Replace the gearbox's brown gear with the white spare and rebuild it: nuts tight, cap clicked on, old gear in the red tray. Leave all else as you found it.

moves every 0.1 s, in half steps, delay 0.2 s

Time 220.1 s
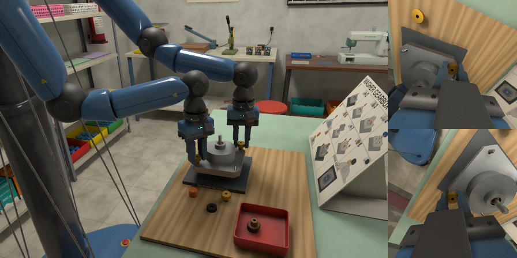C526 R499613422500600500591500542026e421558405 L535613441500600500597500475024e466535476

R500502502500612500500 L502502500500612500500
R500502500500612500500 L502502500500612500500
R500502500500612500500 L502502500500612500500
R500502500500612500500 L502502500500612500500
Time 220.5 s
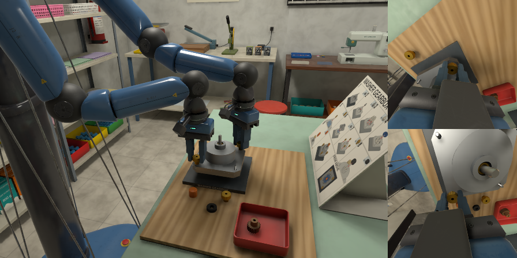C526 R499613422500600500591500459026e421558405 L535613441500600500545500410024e466535476

R500502500500612500500 L500502500500612500500
R500502500500610500500 L500502502500612500500
R500502500500612500500 L502502502500614500500
R500502500500612500500 L502502502500612500500
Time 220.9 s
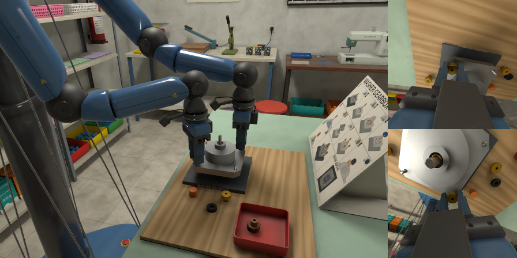C526 R499613422500600500528500404026e421558405 L535613441500600500461500408024e466535476

R500502500500612500500 L502502502500612500500
R500502500500612500500 L502502502500612500500
R500502500500612500500 L502502502500612500500
R500502500500612500500 L502502502500612500500
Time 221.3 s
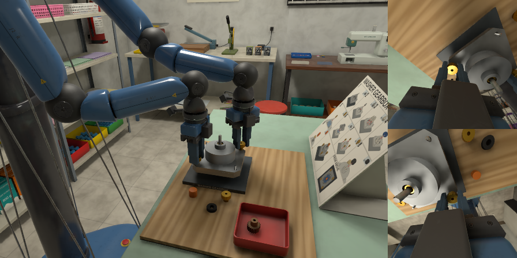C526 R499613422500600500446500416026e421558405 L535613441500600500405500470024e466535476

R500502500500612500500 L502502502500612500500
R500502500500612500500 L502502502500612500500
R500502500500612500500 L502502502500610498500
R500502500500612500500 L502502502500610498500
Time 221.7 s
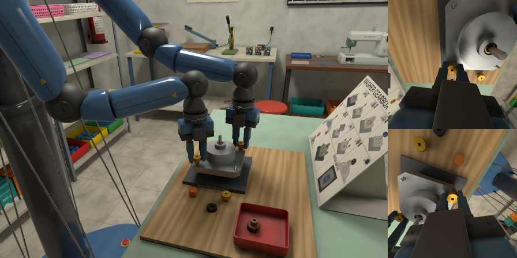C526 R499613422500600500401500487026e421558405 L535613441500600500415500553024e466535476

R500502500500612500500 L502502502500612500500
R500502500500604500510 L502502502500604500510
R500502500500564500506 L502502502500564498508
L502502502500522500500
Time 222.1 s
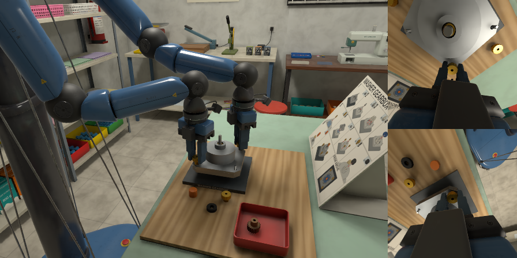C526 R499613422500600500426500567026e421558405 L535613441500600500485500599024e466535476

hold
hold
hold
R500498500500492500500 L500500500500492498500
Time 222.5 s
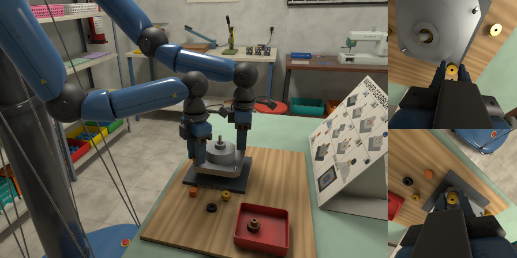C526 R499613422500600500447500585032e421558405 L535613441499600500513500599032e467535476

R498498500500452500500 L498500498500452500500
R498498500500410500500 L498498498500410500500
R500500500500394500500 L500498500500392500500
R500500500500390500500 L500500500500390500500
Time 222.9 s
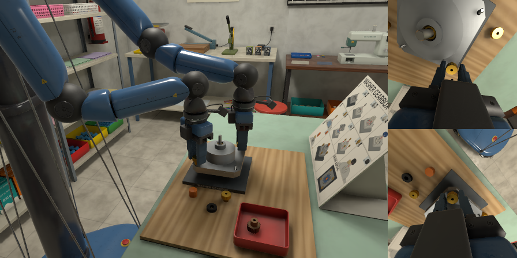C526 R499613422500600500434500575032e421558405 L535614441500600500497500600032e466535476

R500500500500388500500 L500500500500390500500
R500500500500388500500 L500500500500388500500
R500498500500390500500 L498500500500388500500
R498498500500390502500 L498498500500390500500
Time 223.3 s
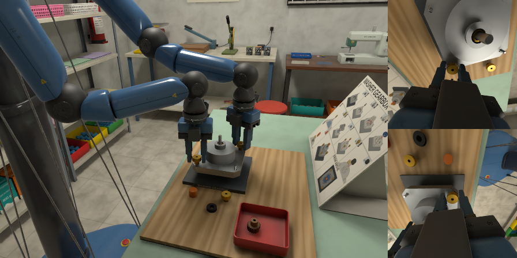C526 R499613422500600500400500501032e421558405 L535613441500600500424500565032e466535476

R498500500500388502500 L498498500500390500500
R500500500500388500500 L500498500500388500500
R500500500500390500500 L500500500500388500500
R500500500500390500500 L502500500500390500500
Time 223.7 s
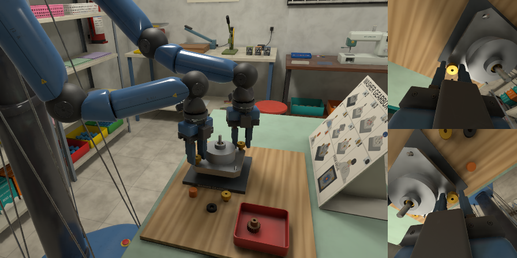C526 R499613422500600500434500425032e421558405 L535613441500600500401500485032e466535476

R500498500500390500500 L500500500498390500500
R500498500500388500500 L500498500498388500500
R500500500500388500500 L498500502500388500500
R500500500500390500500 L500498500500390500500
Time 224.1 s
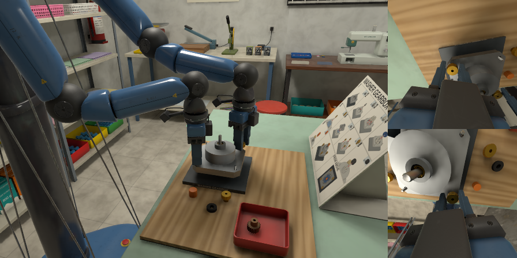C526 R499613422500600500513500401032e421558405 L536613441500600500447500415032e466535476

R500498500500390500500 L500500500500390500500
R500498500500388500500 L500498500500388500500
R500500500500388500500 L498500500500390500500
R498500500500390500500 L498500500500390500500
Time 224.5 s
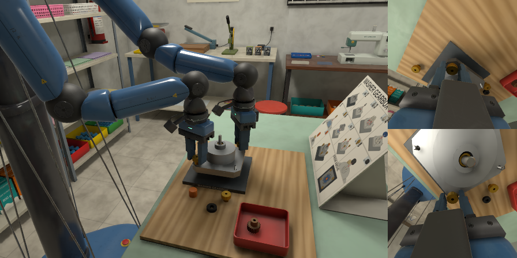C526 R499613422500600500583500445032e421558405 L535613441500600500529500404032e466535476

R498500500500390500500 L500500500498388500500
R500500500500396500468 L500498500498396500468
R500498500500436500500 L500498500500436500500
L500500500
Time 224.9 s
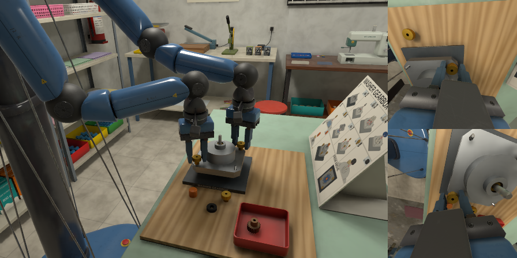C526 R499613422500600500596500526032e421558405 L535613441500600500591500460032e466535476

R500500500500498500500 L500500500500498500500
hold
hold
R500500500500508500500 L502500500500508500500
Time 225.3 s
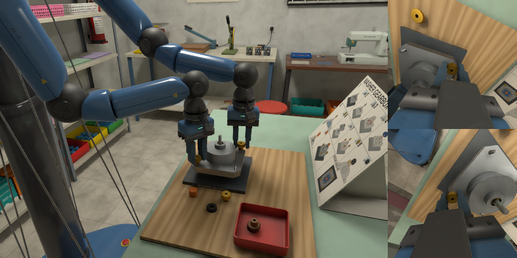C526 R499613422500600500585500552026e421558405 L535613441500600500599500487025e466535476

R500500500500546500500 L502500500500548500500
R500500500500590500500 L502500500500590498500
R500500500500608500500 L502500500500608498500
R500500500500610500500 L500500500500612500500
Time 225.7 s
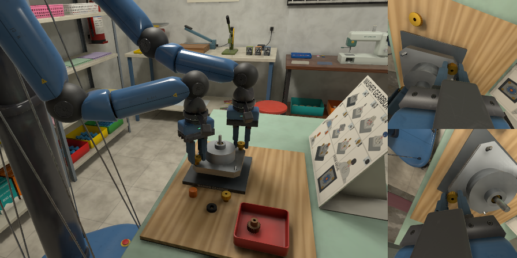C526 R499613422500600500592500539026e421558405 L535613441500600500596501471024e467535476

R500500500500612500500 L500500500500612500500
R500500500500612500500 L500500500500610500500
R500500500500610500500 L500500500500610500500
R500500500500610500500 L500500500500612500500
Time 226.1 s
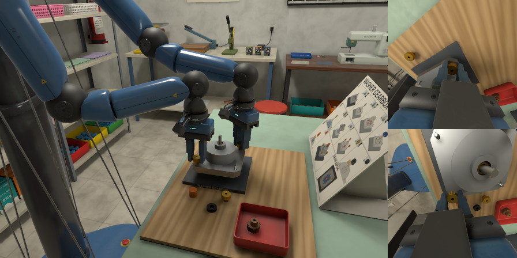C526 R499613422500600500590500457026e421558405 L535613441500600500542500409024e466535476

R500500500500612500500 L500500502500612500500
R500500500500612500500 L500500502500610500500
R500500500500612500500 L500500502500612500500
R500500500500610500500 L500500502500610500500
